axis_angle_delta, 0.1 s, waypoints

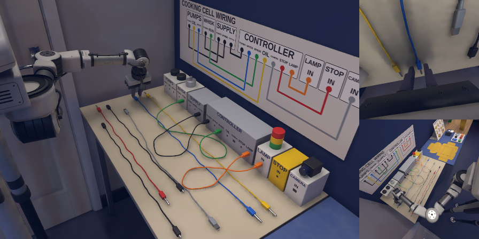R 695 412 37, -2 34 -94, -100 -2 1, 24. Base. Camera 237 -749 715, 43 71 -56, 86 -52 0

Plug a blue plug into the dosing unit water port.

position: 0.0 0.6 -1.6; rotation: -0.06 -0.63 -0.77 1.0
base: 0.0 0.0 0.0
